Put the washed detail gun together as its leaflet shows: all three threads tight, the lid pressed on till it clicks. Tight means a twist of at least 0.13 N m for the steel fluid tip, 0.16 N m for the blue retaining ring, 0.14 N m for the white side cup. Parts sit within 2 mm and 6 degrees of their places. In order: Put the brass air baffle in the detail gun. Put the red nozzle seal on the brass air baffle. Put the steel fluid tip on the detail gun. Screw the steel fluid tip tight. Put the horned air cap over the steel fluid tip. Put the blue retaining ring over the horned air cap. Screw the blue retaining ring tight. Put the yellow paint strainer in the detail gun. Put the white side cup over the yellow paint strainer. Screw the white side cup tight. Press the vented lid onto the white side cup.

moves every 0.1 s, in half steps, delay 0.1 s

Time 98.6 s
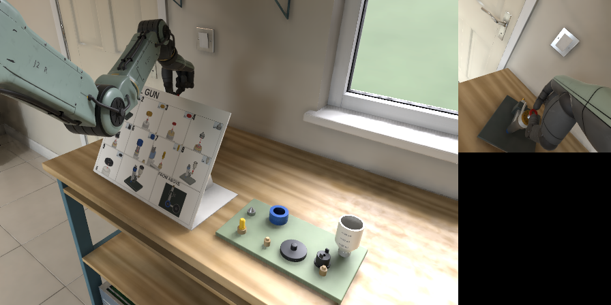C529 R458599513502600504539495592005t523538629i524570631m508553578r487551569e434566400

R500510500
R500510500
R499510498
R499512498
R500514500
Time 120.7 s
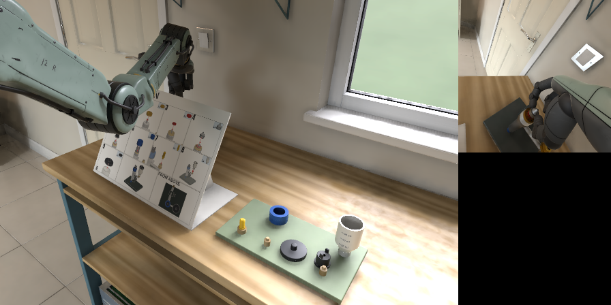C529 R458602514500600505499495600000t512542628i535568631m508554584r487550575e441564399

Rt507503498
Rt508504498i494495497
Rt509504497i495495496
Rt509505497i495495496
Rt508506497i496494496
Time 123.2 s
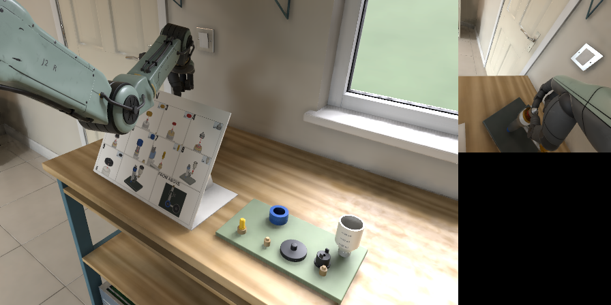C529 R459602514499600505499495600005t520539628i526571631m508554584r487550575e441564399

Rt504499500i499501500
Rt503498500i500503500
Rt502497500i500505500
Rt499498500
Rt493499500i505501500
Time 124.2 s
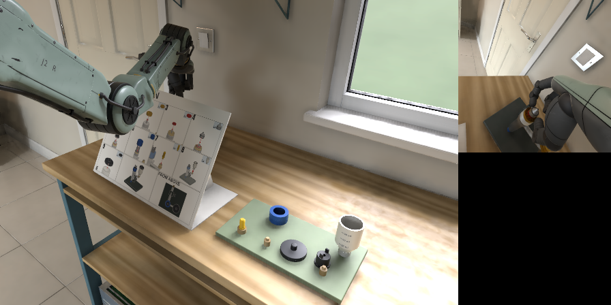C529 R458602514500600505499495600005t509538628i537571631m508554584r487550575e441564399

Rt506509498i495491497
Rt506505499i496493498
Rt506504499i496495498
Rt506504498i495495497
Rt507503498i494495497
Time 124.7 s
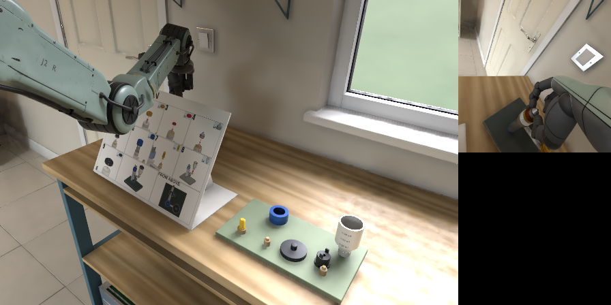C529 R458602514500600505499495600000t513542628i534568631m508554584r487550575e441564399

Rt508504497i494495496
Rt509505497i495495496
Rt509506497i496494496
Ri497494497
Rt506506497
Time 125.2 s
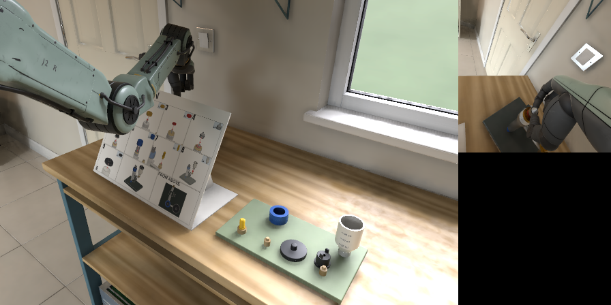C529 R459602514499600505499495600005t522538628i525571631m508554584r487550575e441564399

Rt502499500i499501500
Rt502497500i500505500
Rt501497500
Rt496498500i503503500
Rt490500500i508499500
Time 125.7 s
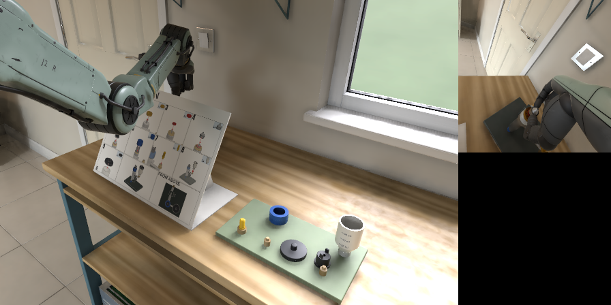C529 R458602514499600505499495600011t523535628i525576631m508554584r487550575e441564399

Rt486502500i512496500
Rt489504500i510495500
Rt496505500i504494499
Rt502508499i498492498
Rt506509498i495491497
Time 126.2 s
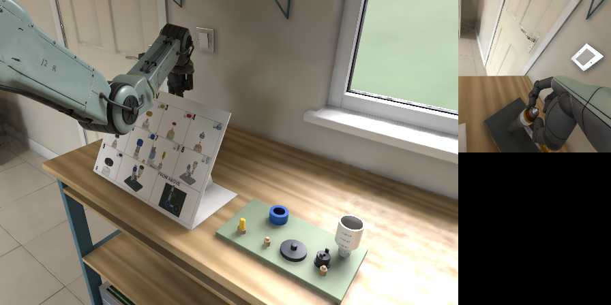C529 R458602514500600505499495600003t510539628i537569631m508554584r487550575e441564399

Rt506506498i495493497
hold
Rt506504498i495495497
Rt507504498i495495497
Rt508504498i494495497
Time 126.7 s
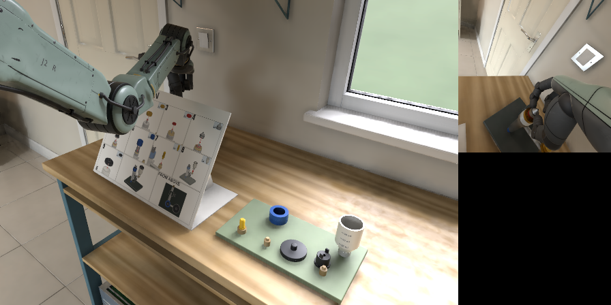C529 R458602514500600505499495600001t514541628i533569631m508554584r487550575e441564399

Rt509504497i495495496
Rt508505497i495495496
Rt508506497i496494497
hold
Rt503499500i499500500
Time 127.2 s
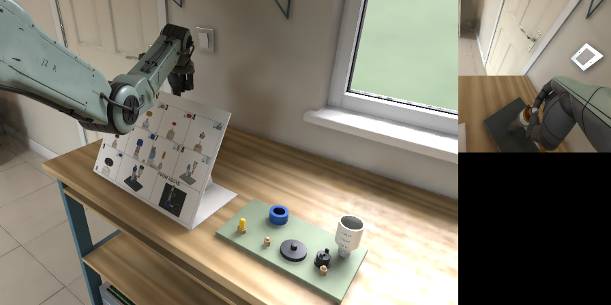C529 R459602514499600505499495600005t523538628i524571631m508554584r487550575e441564399

Rt502498500i500503500
Rt501497499i499505499
Rt498498499i501503499
Rt493500500i507501500
Rt488502500i512497500
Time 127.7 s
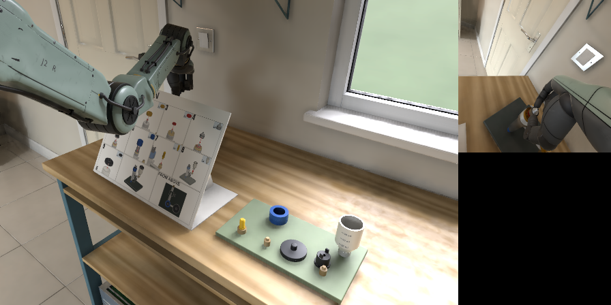C529 R458602514499600505499495600011t523535628i525576631m508554584r487550575e441564399

Rt487504500i511495500
Rt492504500i505494500
Rt500506500i500493499
Rt505508499i496492498
Rt506509498i495492497
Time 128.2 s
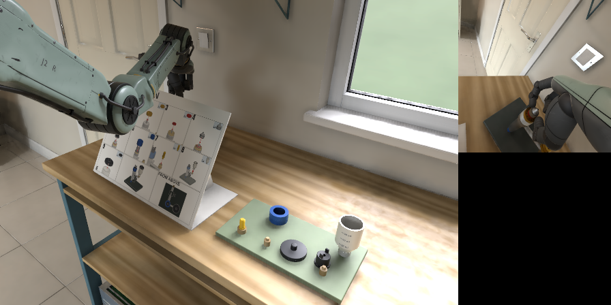C529 R458602514499600505499495600001t511541628i536568631m508554584r487550575e441564399

Rt505505498
Rt506504498i496495497
Rt507503498i495495497
Rt507504498i494495496
Rt508504497i494495496
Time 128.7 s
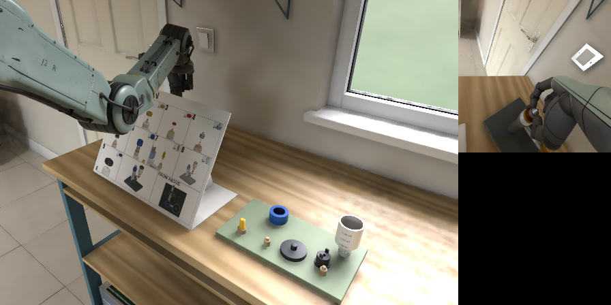C529 R458602514500600505499495600002t515540628i532569632m508554584r487550575e441564399

Rt508505497i495495496
Rt508506497i496494496
Rt507506497
Ri499493497
Rt502499500i499502500
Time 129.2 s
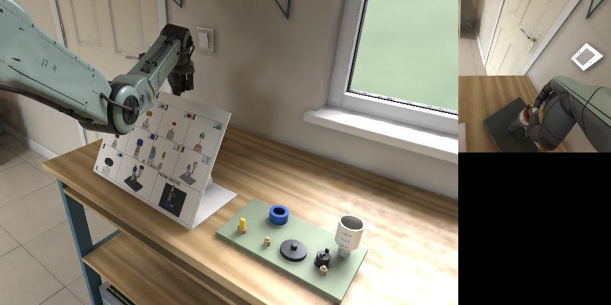C529 R459602514500600505499495600006t523538628i525571631m508554584r487550575e441564399

Rt501497500i499505500
Rt500497500i500504500
R498500501t495499500i504502500
Rt490501500i510498500
Rt486503500i512496500
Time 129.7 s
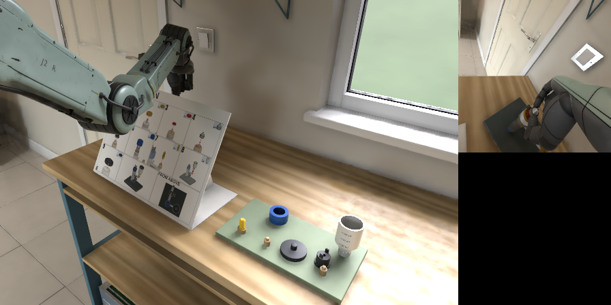C529 R458602514499600505499495600011t521535628i526576631m508554584r487550575e441564399

Rt490504500i509495500
Rt496505500i502494499
Rt503508499i497492498
Rt506509498i495491497
Rt507506498
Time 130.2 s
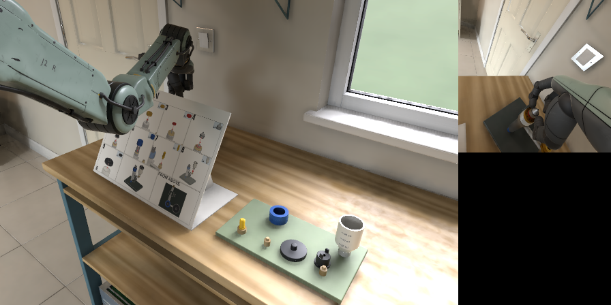C529 R458602514500600505499495600000t511543628i535567631m508554584r487550575e441564399

Rt506504498i496495497
Rt507503498i495495497
Rt507503498i494495497
Rt508504497i494495496
Rt508505497i494495496
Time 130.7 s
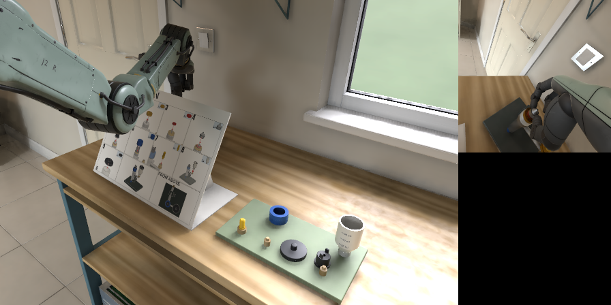C529 R458602514499600505499495600003t516540628i530570632m508554584r487550575e441564399

Rt508505497
Rt508506497i497494497
hold
Rt503499500i499501500
Rt502498500i499504500
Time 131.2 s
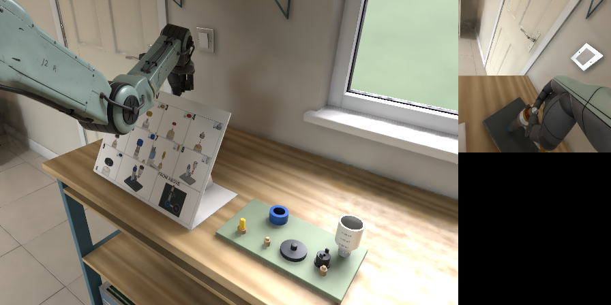C529 R459602514499600505499495600006t523537628i524572631m508554584r487550575e441564399

Rt501497499i499505499
Rt497498499i502503499
R500500500t492500500i508500500
Rt487502500i512496500
Rt488504500i511495500
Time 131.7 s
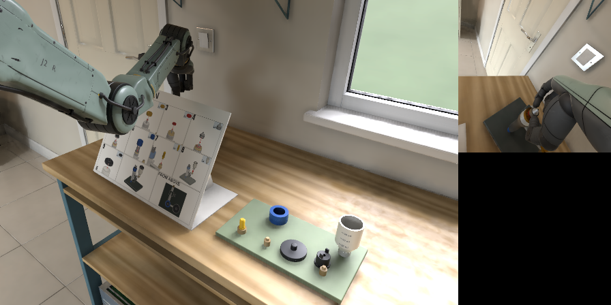C529 R458602514500600505499495600011t518535628i529575631m508554584r487550575e441564399

Rt494505500i505494500
Rt501507500i499493499
Rt505509498i495491497
Rt507507499i495493497
Ri495494497
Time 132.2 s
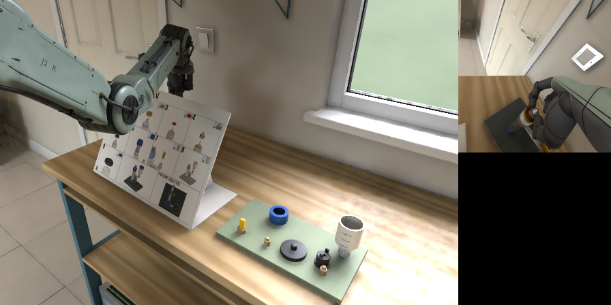C529 R458602514500600505499495600000t512543628i535567631m508554584r487550575e441564399

Rt506504498
Rt507503498i495495497
Rt508503497i495495496
Rt508504497i494495496
Rt509505497i495494496
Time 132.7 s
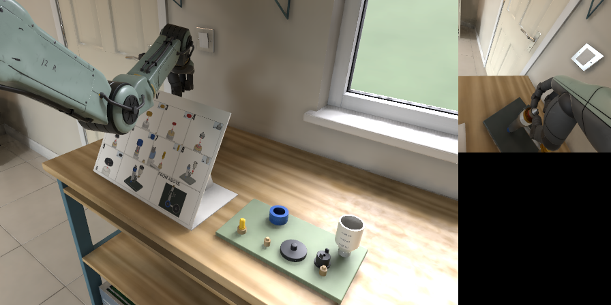C529 R459602514500600505499495600003t516540628i531570631m508554584r487550575e441564399

Rt508506497i496494497
Rt507506497
Rt503499500i498500500
Rt502498500i499502500
Rt502497499i499504499
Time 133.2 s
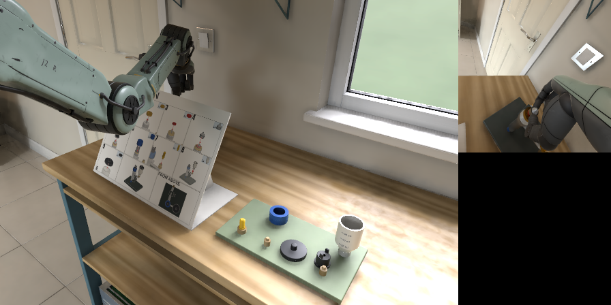C529 R459602514499600505499495600008t523537629i524573632m508554584r487550575e441564399

Rt500498499i501503499
Rt494500500i505501500
Rt488502500i510498500
Rt486503500i512495500
Rt491504500i507495500
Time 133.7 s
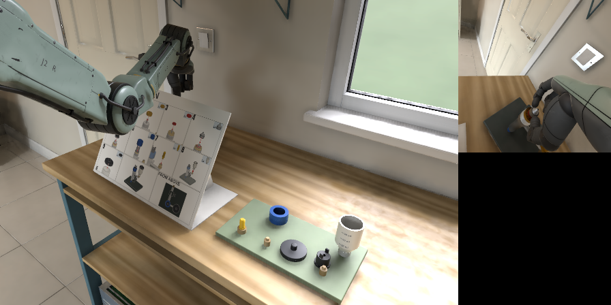C529 R458602514499600505499495600008t513537628i534573631m508554584r487550575e441564399

Rt498506500i501494499
Rt504508499i496492498
Rt506509498i495491497
Rt506505499i496493498
Ri496495497
Rt507504498i495495497
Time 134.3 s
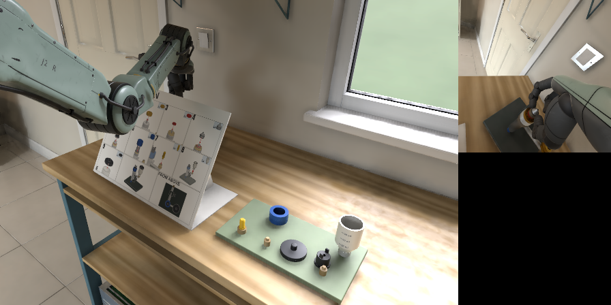C529 R458602514500600505499495600000t512543628i535567631m508554584r487550575e441564399

Rt507503497i494495496
Rt508503497i494495496
Rt509504497i495495496
Rt509505497i496494496
Rt508506497i497494497
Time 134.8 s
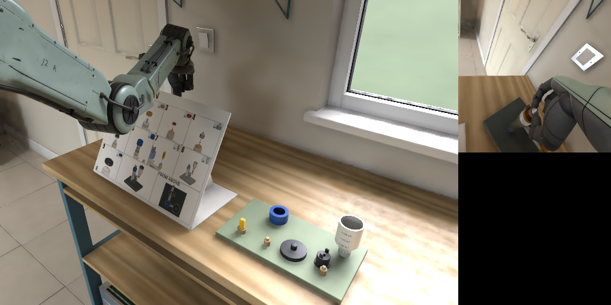C529 R459602514499600505499495600004t518539628i528570631m508554584r487550575e441564399

hold
Rt502499500i498502500
Rt502497500i499505500
Rt501497500
R498500501t497498500i504502500
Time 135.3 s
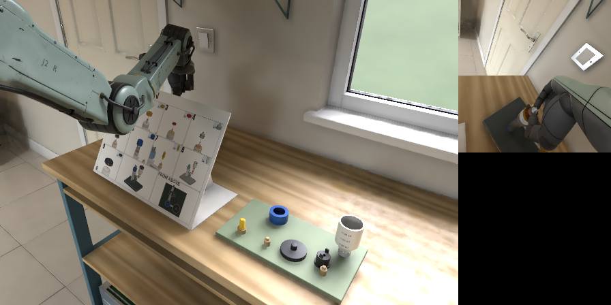C529 R459602514499600505499495600009t524536628i524574631m508554584r487550575e441564399

Rt491500500i509499500
Rt487502500i512496500
Rt488504500i509495500
Rt495505500i504494499
Rt502508499i498493498
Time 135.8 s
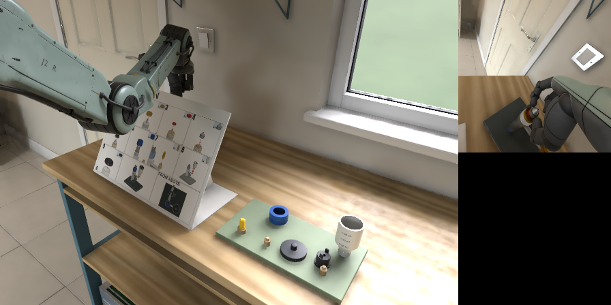C529 R458602514500600505499495600007t511537628i536572631m508554584r487550575e441564399

Rt506509498i495491497
Rt506506499i495493498
Rt506504499
Rt506504498i495495497
Rt507504497i495495496
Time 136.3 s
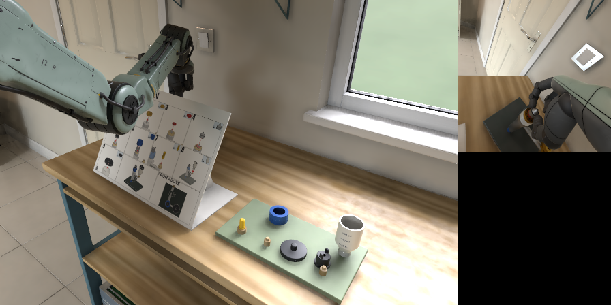C529 R458602514500600505499495600000t513542629i534568632m508554584r487550575e441564399

Rt507504497i494495496
Rt508504497i495495496
Rt508505497i495495496
Rt508506497i496494497
Rt507507497
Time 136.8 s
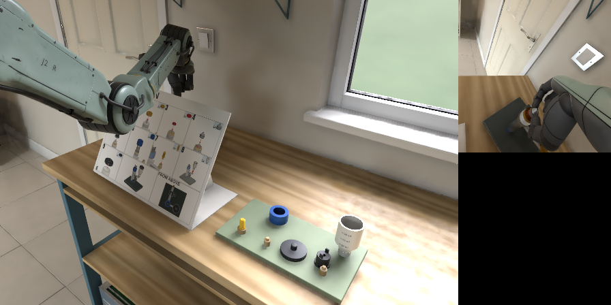C529 R459602514500600505499495600005t520538628i526571631m508554584r487550575e441564399

Rt503499500i499501500
Rt502498500i500504500
Rt501497500i499505500
Rt499498499i502503499
Rt493500500i507501500
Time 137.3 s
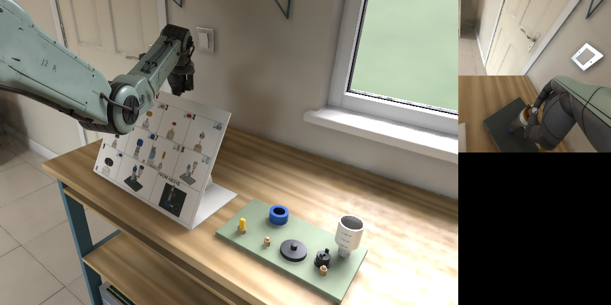C529 R458602514499600505499495600010t524535628i524575631m508554584r487550575e441564399

Rt487502500i511497500
Rt487504500i511495500
Rt493504500i506494500
Rt500506499i500493499
Rt505508498i496492497
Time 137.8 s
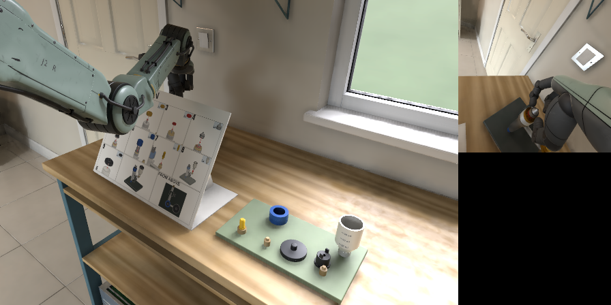C529 R458602514500600505499495600005t510538628i537571631m508554584r487550575e441564399

Rt506509498i495492497
Rt505505499
Rt506504499i495495498
Rt507503498i495495497
Rt507503497i494495496
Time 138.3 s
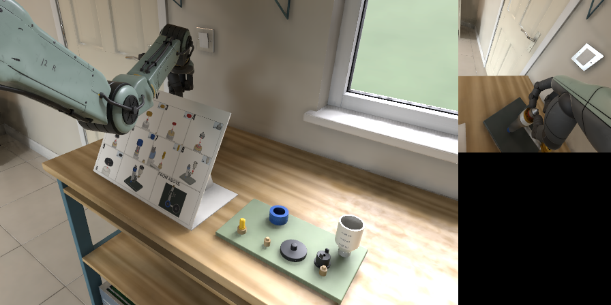C529 R458602514500600505499495600000t513542629i534568632m508554584r487550575e441564399

Rt508504497i494495496
Rt508505497i494495496
Rt508506498
Rt507506497i498494497
hold
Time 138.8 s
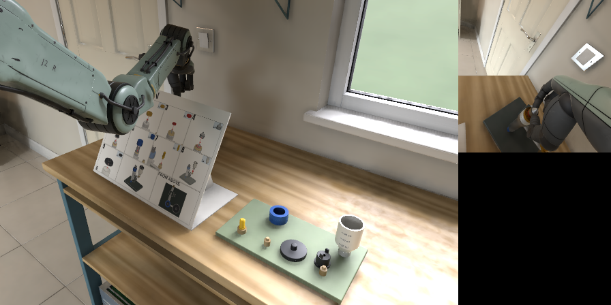C529 R459602514500600505499495600005t520538628i526571631m508554584r487550575e441564399

Rt502499500i499502500
Rt501497500i499505500
Rt500497500
Rt495499500i504502500
Rt490501500i510499500
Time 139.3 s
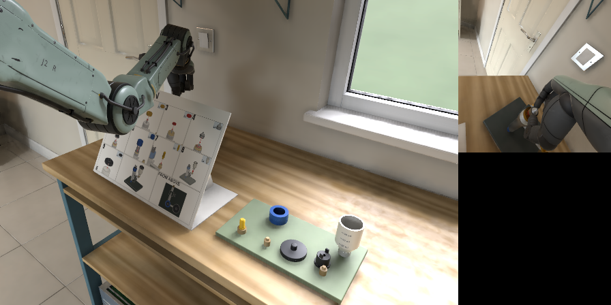C529 R458602514499600505499495600010t524535628i524575631m508554584r487550575e441564399

Rt487503500i513495500
Rt490504500
Rt496506500i502494499
Rt503508499i497492498
Rt506509498i494491497
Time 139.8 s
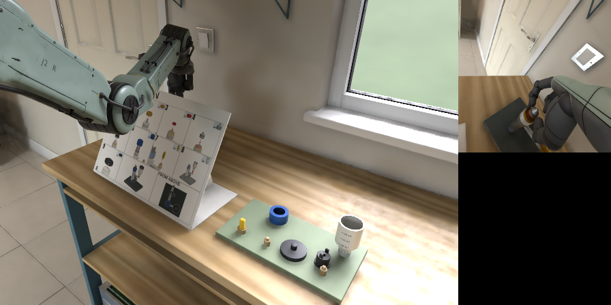C529 R458602514500600505499495600002t510540628i537569631m508554584r487550575e441564399

Rt506505498
Rt506504498
Rt507503498i496495497
Rt507504498i495495497
Rt508504497i494495496
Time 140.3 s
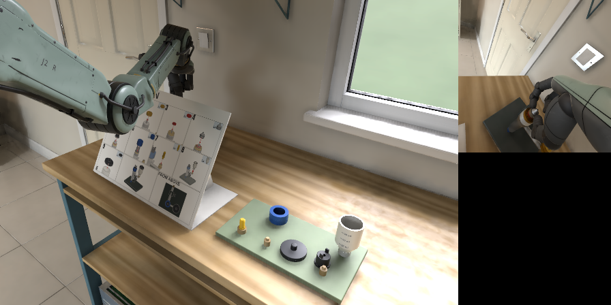C529 R458602514499600505499495600001t514541628i533568632m508554584r487550575e441564399

Rt508504497i494495496
Rt508505497i495494496
R499500498t508506497i497494497
hold
Rt503499500i499501500
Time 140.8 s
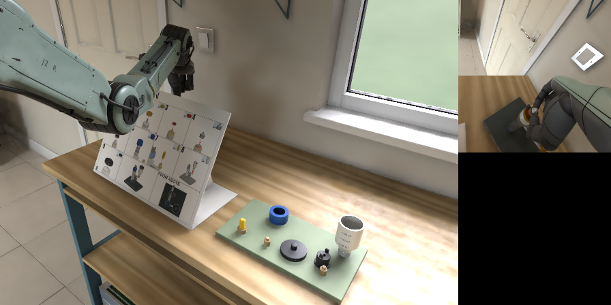C529 R459602514499600505499495600005t521538628i525571631m508554584r487550575e441564399

Rt502498500i499504500
Rt501497500i499505500
Rt498498499i503503499
Rt491500500i508500500
Rt487502500i512496500
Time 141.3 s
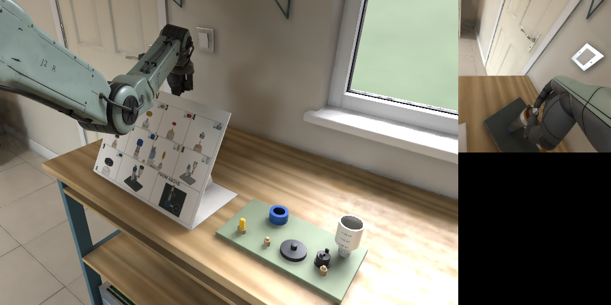C529 R458602514499600505499495600011t524535628i524576631m508554584r487550575e441564399

Rt487504500i510495500
Rt494505499i505494499
Rt501507499i499493498
Rt505509498i495491497
Rt507506499i495493498
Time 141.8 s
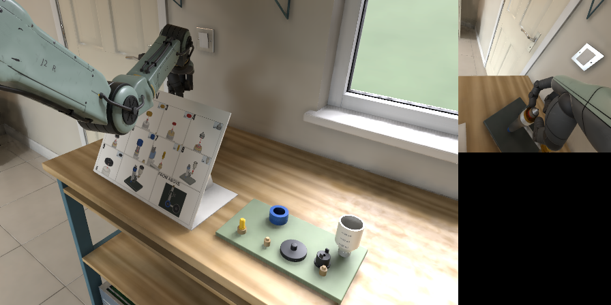C529 R458602514500600505499495600002t510541628i537569630m508554584r487550575e441564399

hold
Rt507504499i496495497
Rt507504498i495495496
Rt508504497i494495496
Rt509504497i494495496
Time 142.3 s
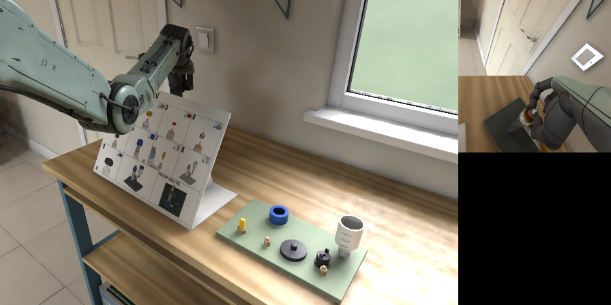C529 R458602514500600505499495600002t514540629i533569631m508554584r487550575e441564399

Rt509505497i495494496
Rt508506497i496494497
Rt507507497
Rt503499500i498500500
Rt502498500i499503500
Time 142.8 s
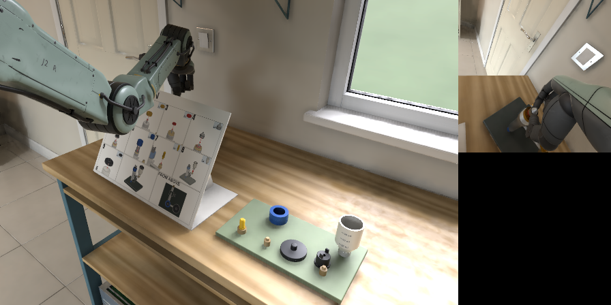C529 R459602514499600505499495600006t523538628i524571631m508554584r487550575e441564399

Rt501497500i499505500
Rt500498499i501503499
Rt494500500i506501500
Rt488502500i510498500
Rt487503500i512495500
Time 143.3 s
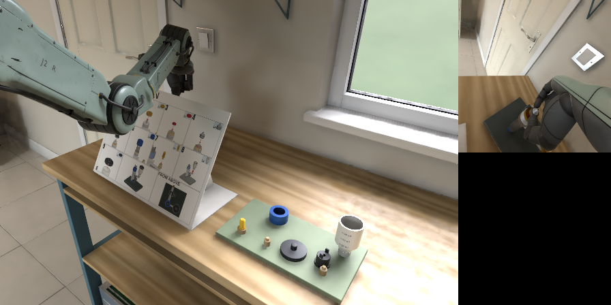C529 R458602514499600505499495600010t520535628i528576631m508554584r487550575e441564399

Rt491504500i507495500
Rt498506500i501493499
Rt504508499i496492498
Rt506509498i495491497
Rt506505498i496494497
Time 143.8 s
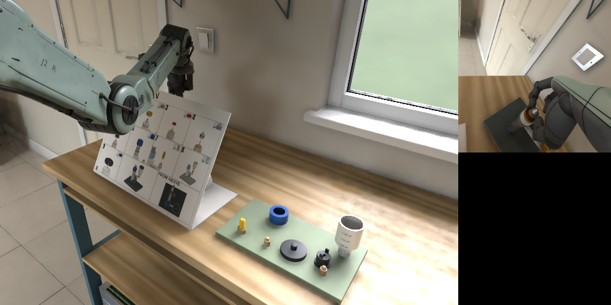C529 R458602514500600505499495600000t511542628i535567631m508554584r487550575e441564399

Rt506504498i496495497
Rt507504498i495495497
Rt507504498i494495497
Rt508504497i494495496
Rt509504497i495495496
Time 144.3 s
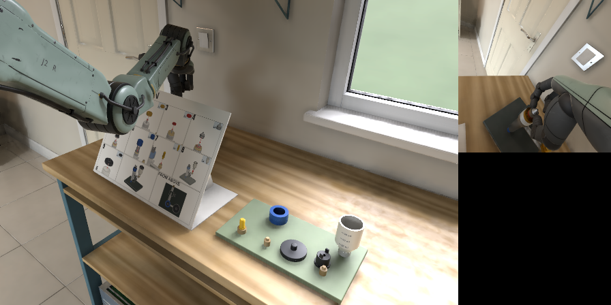C529 R458602514499600505499495600002t514541629i532569632m508554584r487550575e441564399

Rt509505497i496494496
Ri497494497
Rt506507497
Rt502499500i499501500
Rt502498500i500504500
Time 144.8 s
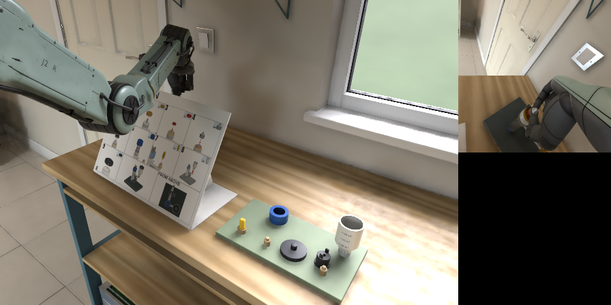C529 R459602514499600505499495600006t523538628i524571631m508554584r487550575e441564399

Rt501498499i500505499
R498500501t496499499i503503499
Rt490500500i508499500
Rt486502500i512496500
R502500499t489503500i510495500
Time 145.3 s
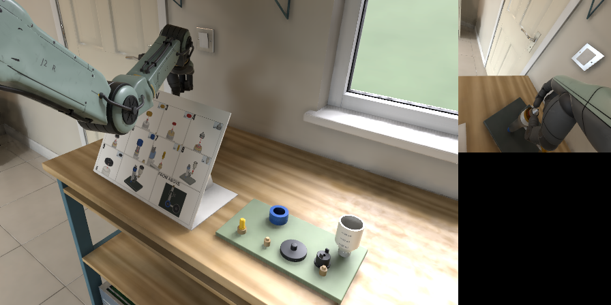C529 R458602514500600505499495600010t517536628i530575631m508554584r487550575e441564399

Rt496505500i504494500
Rt502508499i498492498
Rt506509498i495491497
Rt506506499i495493498
Rt506504499i495494498
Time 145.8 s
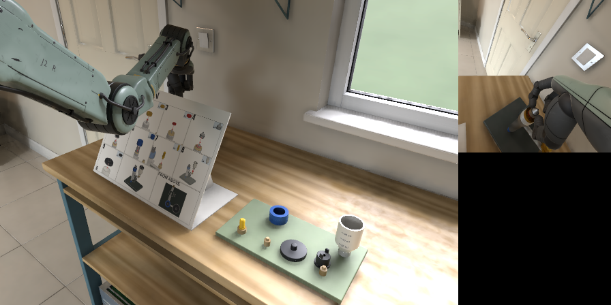C529 R458603514500600505499495600000t511542628i536567630m508554584r487550575e441564399

Rt506504498i495495497
Rt507504498i495495496
Rt508504497i495495496
Rt509504497i495495496
Rt509505497i495494496
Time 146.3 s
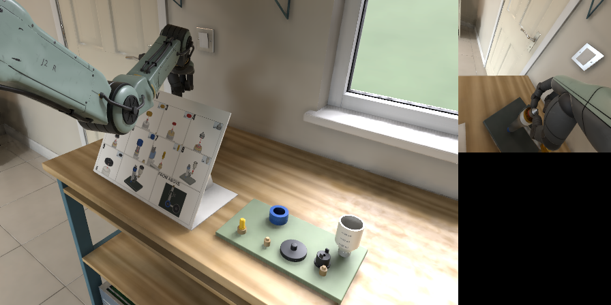C529 R459602514500600505499495600002t515540629i531570631m508554584r487550575e441564399

Rt508505497i496494497
hold
Rt503499500i498500500
Rt502498500i499503500
Rt502497500i499505500
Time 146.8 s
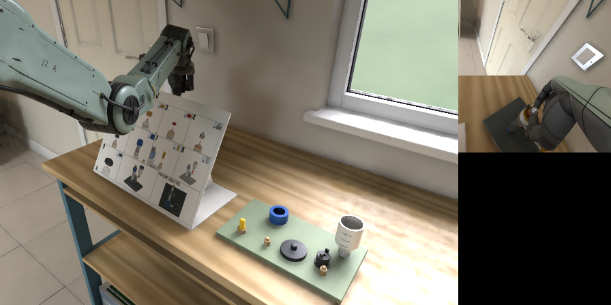C529 R459603514499600505499495600006t523538628i524572631m508554584r487550575e441564399

Rt499498499i502503499
Rt493500500i507501500
Rt487502500i511497500
Rt487503500i511495500
Rt492504500i506494500
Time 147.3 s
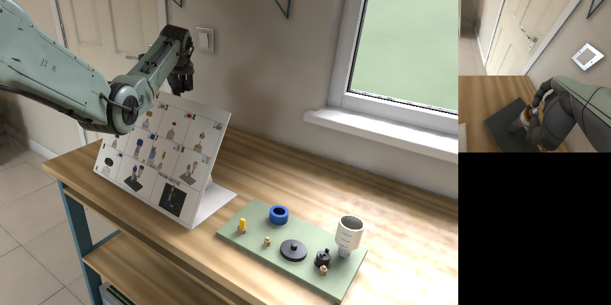C529 R458603514499600505499495600010t517536628i531575631m508554584r487550575e441564399

Rt499506499i500493498
Rt505509498i496492497
Rt506509498i494492497
Rt506505499
Rt506504499i496494497
